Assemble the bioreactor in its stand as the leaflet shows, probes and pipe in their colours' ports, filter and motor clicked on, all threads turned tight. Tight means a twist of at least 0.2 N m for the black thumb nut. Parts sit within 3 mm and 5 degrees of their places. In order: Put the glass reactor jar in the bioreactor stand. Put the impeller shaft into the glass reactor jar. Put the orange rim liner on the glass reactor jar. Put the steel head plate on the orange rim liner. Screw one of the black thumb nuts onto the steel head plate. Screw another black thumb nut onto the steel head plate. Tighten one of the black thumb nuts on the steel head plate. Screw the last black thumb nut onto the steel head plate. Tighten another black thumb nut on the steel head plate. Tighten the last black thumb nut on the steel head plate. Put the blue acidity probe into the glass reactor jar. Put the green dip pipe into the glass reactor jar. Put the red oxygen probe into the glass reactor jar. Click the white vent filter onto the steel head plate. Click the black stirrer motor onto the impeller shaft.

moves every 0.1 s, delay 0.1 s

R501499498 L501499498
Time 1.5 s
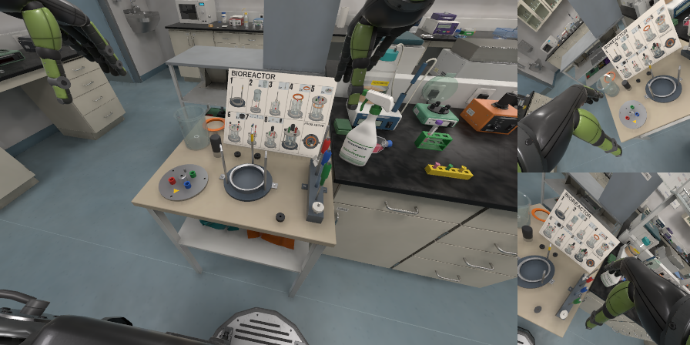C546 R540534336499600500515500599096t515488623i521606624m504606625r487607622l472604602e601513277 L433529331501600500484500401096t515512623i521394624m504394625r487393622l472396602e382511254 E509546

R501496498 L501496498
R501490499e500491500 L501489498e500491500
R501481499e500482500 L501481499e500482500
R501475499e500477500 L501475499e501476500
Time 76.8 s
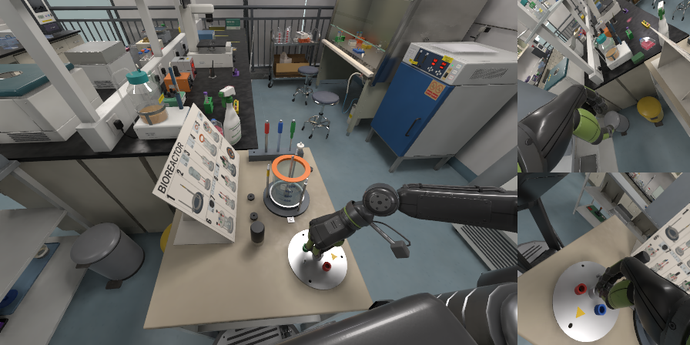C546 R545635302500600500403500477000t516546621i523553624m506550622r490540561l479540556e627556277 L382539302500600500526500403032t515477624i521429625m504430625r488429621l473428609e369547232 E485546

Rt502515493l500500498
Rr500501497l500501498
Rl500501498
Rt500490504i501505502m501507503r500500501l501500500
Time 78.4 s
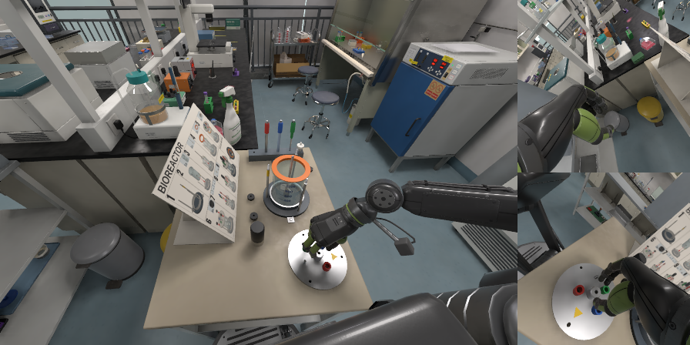C546 R545631303500600500403500477033t515523625i524571625m506571626r490540566l478539560e628555276 L382539302500600500526500403032t515477624i521429625m504430625r488429621l473428609e369547232 E485546

R501501499
R501511499
R502521500500501500500
R501521500
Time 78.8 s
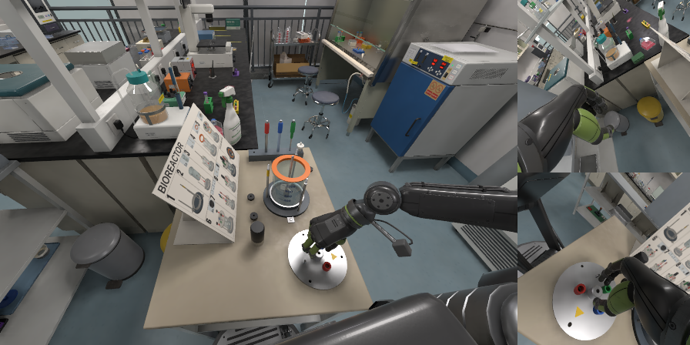C546 R545636303500600500402500478033t515523625i524571625m506571626r490540566l478539560e627556278 L382539302500600500526500403032t515477624i521429625m504430625r488429621l473428609e369547232 E485546

R501516500
R500508500
hold
hold
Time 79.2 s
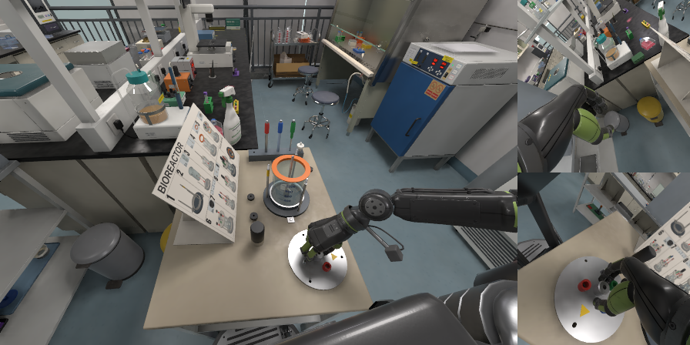C546 R545641303500600500402500478033t515523625i524571625m506571626r490540566l478539560e626556280 L382539302500600500526500403032t515477624i521429625m504430625r488429621l473428609e369547232 E485546

hold
R501499499
Rt500506499i500496500m500494499
hold
Rt500505500i500496500m500495500
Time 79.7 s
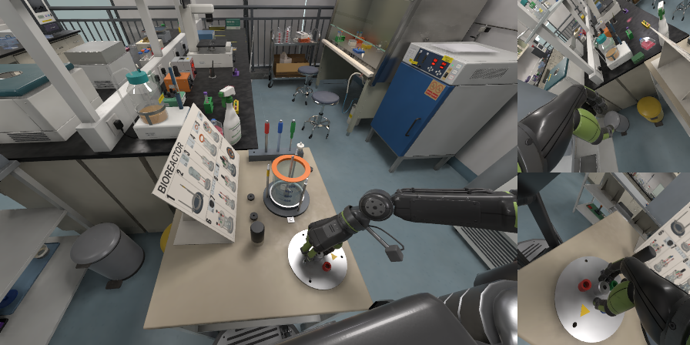C546 R545641303500600500402500478027t515526624i524569625m506568625r490540566l478539560e626556280 L382539302500600500526500403032t515477624i521429625m504430625r488429621l473428609e369547232 E485546

Rt500503500i500501500
Rt500503500i500501500m500501500
Rt500506498i500496499m500496498
Rt502519493i499488497m500489495r500500497l501500498
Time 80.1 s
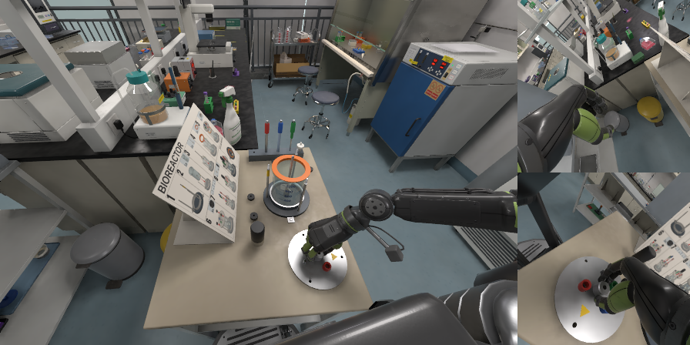C546 R545641303500600500402500478023t515530624i524568625m506566625r490540566l478539560e626556280 L382539302500600500526500403032t515477624i521429625m504430625r488429621l473428609e369547232 E485546

Rt503526490i498485496m499485494
Rr500500497l501500497
Rr500500497
Rt503527490i498486496r500500497l501500498
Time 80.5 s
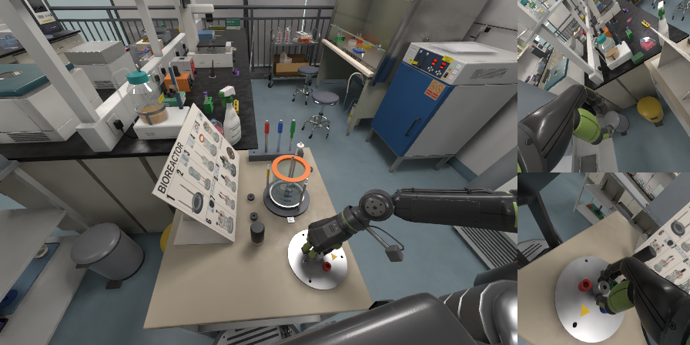C546 R545641303500600500402500478019t515531624i524566625m506564625r490540562l479539557e626556280 L382539302500600500526500403032t515477624i521429625m504430625r488429621l473428609e369547232 E485546

Rt504530487i498484495m500485494r500500497l500500498
Rt504534485i498482494m500483493r500500497l500500498
Rt504532485i497483494l500500498
Rt503530487i497484495m499485493r500501497l500501498
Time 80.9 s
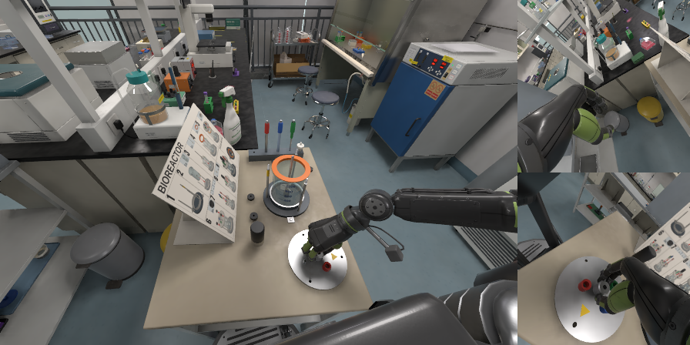C546 R545641303500600500402500478019t515531624i524566625m506564625r491540559l479540554e626556280 L382539302500600500526500403032t515477624i521429625m504430625r488429621l473428609e369547232 E485546

Rl500501498
Rl500501498
Rt502516495i499492498m501492497l500500499
Rt501500500i500500499m501500500r500499501l500499501
Rt500498500i500502500m500502500
Rt500497500i500503500m500503500
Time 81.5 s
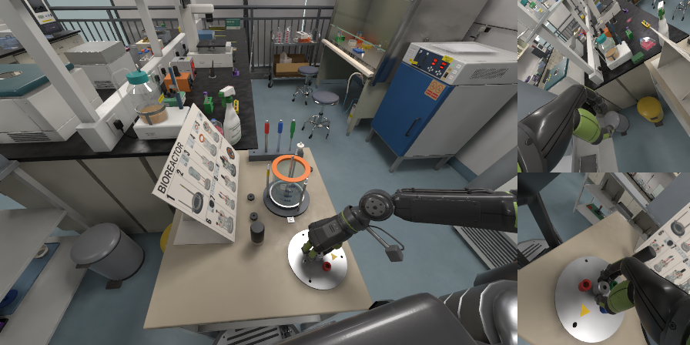C546 R545641303500600500402500478021t515530624i524567625m506565625r491540558l478540552e626556280 L382539302500600500526500403032t515477624i521429625m504430625r488429621l473428609e369547232 E485546

hold
hold
Rt500498500i500499500r500500502l500500502
Rt500498500r500500503l501499502
Rl501500505
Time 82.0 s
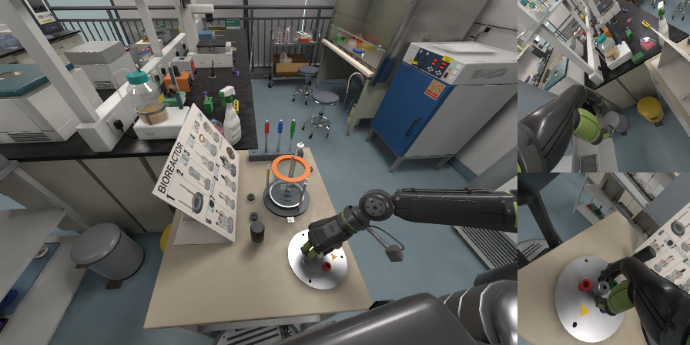C546 R545641303500600500402500478026t515527624i524569625m506568625r491540559l478539554e626556280 L382539302500600500526500403032t515477624i521429625m504430625r488429621l473428609e369547232 E485546

Rr500500502
Rr500500502l500500503
R500499498
Rr499500502
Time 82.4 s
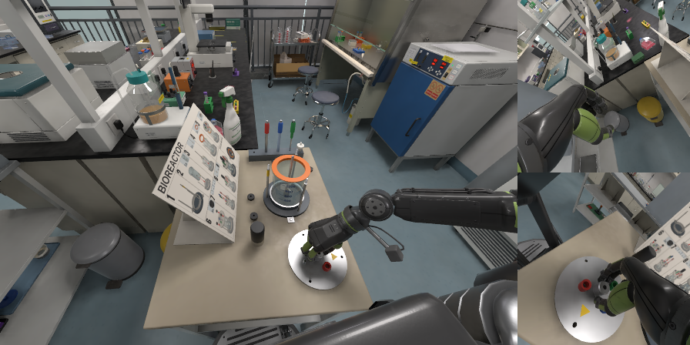C546 R545641303500600500402500478027t515526624i524569625m506568625r491540562l479539558e626556280 L382539302500600500526500403032t515477624i521429625m504430625r488429621l473428609e369547232 E485546

R501499498
Rm500501500r500500502
Rl500500501
hold
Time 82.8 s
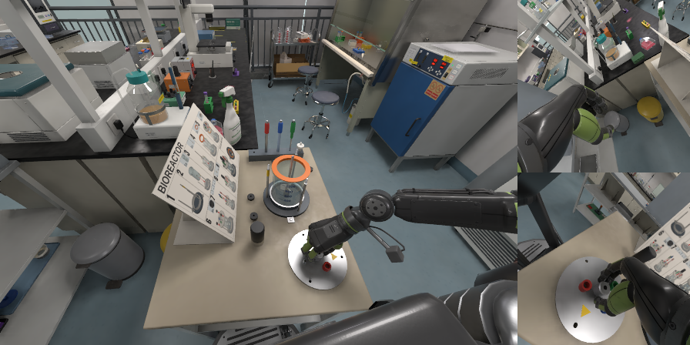C546 R545641303500600500402500478027t515526624i524568625m506568625r491539565l479539559e626556279 L382539302500600500526500403032t515477624i521429625m504430625r488429621l473428609e369547232 E485546

Rt500504500i500495500m500495500r500501501
Rm500495500
Ri500495500m500495500
Rt500499500i499499499m500499499
Rt501513496i498492498m500493497r500500499l500500499
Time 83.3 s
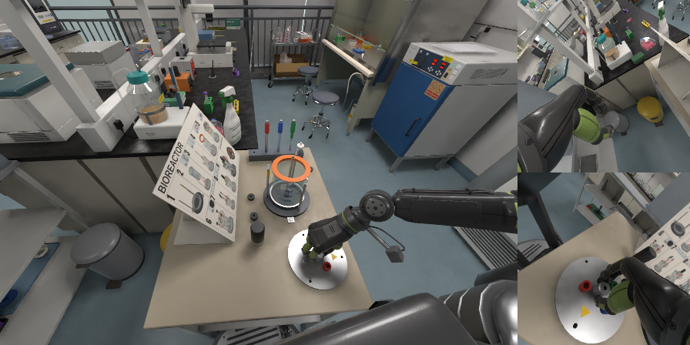C546 R545641302500600500402500478021t515529624i524565625m506566625r491540565l479539559e626556280 L382539302500600500526500403032t515477624i521429625m504430625r488429621l473428609e369547232 E485546

Rt503528490i497486495m500486494r500500497l501500497
Rt504537483i497480493m499481491
Rr500500497l501501497
Ri497480492m499481491r499500497l501500497
Rl500500498
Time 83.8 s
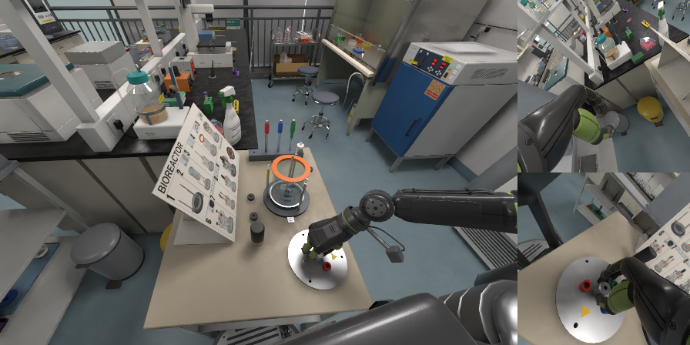C546 R545641302500600500402500478018t515531623i524564625m505565625r490540561l479539555e626556279 L382539302500600500526500403032t515477624i521429625m504430625r488429621l473428609e369547232 E485546

Rr500500497l500500498
hold
Rr500501497l500501498
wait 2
R500498499r500501499l500501499
R500497499
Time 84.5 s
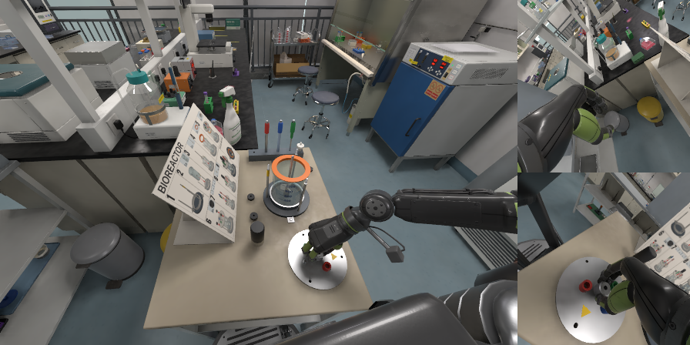C546 R545641302500600500402500478018t515531623i524564625m505565625r490541557l478541552e626556279 L382539302500600500526500403032t515477624i521429625m504430625r488429621l473428609e369547232 E485546

R500496500
R500495500r499501499l500501499
R500494499
R500492499
R500491499
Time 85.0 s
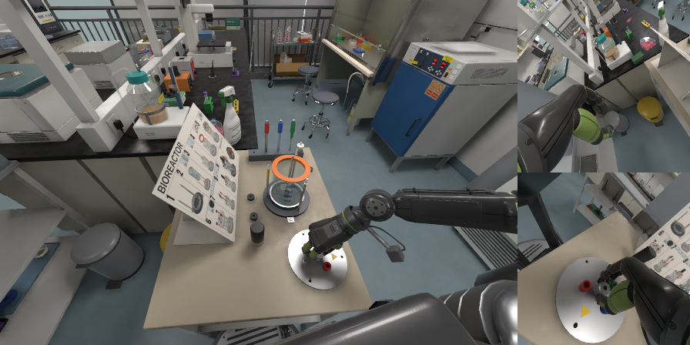C546 R546640302500600500402500478018t515531624i524564625m505565625r490542556l478542551e626556279 L382539301500600500526500403032t515477624i521429625m504430625r488429621l473428609e369547232 E485546

R499490499
R499490499
R499490499
R500489499
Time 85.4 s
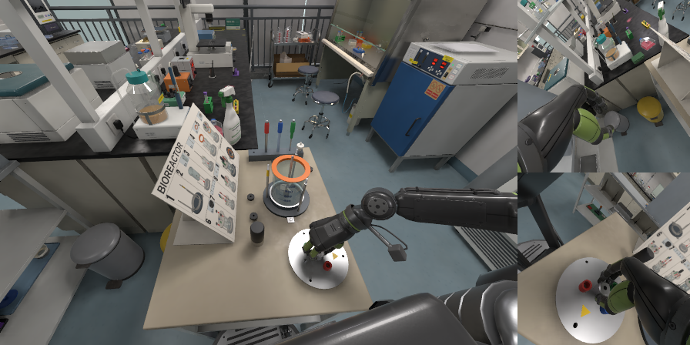C546 R546638302500600500402500478018t515531624i524564625m505564625r490542556l478542551e627556277 L382539301500600500526500403032t515477624i521429625m504430625r488429621l473428609e369547232 E485546

hold
hold
hold
hold
